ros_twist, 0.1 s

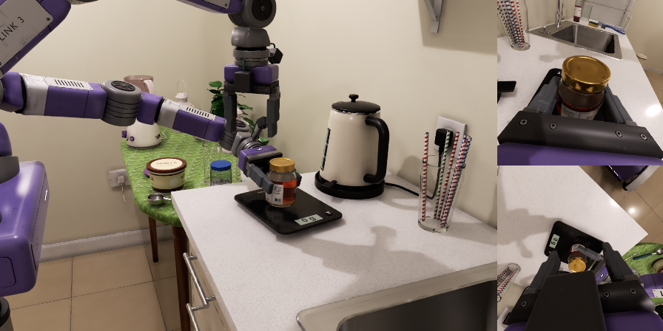R 556 -49 224, 0 0 -100, -73 68 -1, 77. L 653 6 70, 21 -94 -27, -98 -22 1, 69. Camera 266 -827 453, 32 88 -35, 94 -34 0

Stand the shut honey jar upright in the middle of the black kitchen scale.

right_twist: {linear: {x: 0.000, y: 0.000, z: 0.000}, angular: {x: 0.00, y: 0.00, z: 0.00}}
right_gripper: {position: 0.077}
left_twist: {linear: {x: 0.002, y: 0.004, z: -0.006}, angular: {x: 0.00, y: 0.00, z: 0.00}}
left_gripper: {position: 0.094}
